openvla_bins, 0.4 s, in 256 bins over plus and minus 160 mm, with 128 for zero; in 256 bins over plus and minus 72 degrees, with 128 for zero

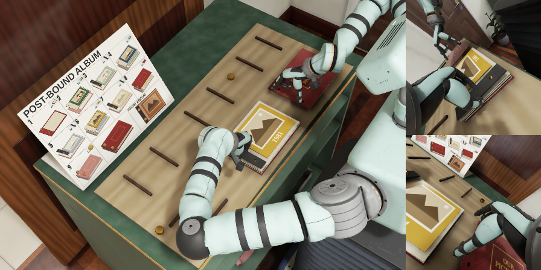R 258 -127 1462, -8 71 70, -80 -47 38, 57, tips 13 -8 104, 13 87 105, 6 36 62. L 117 53 1391, 8 55 83, -61 69 -39, 13, tips 12 -22 104, 13 -58 105, 5 -38 53. Base. Camera 1226, -6 -56 -82

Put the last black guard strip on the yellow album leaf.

128 128 128 128 128 128 180 128 128 128 128 128 128 128 128 128 129 129 129 128 128 128 0 128 128 128 128 128 128 128 128 128 128 128 128
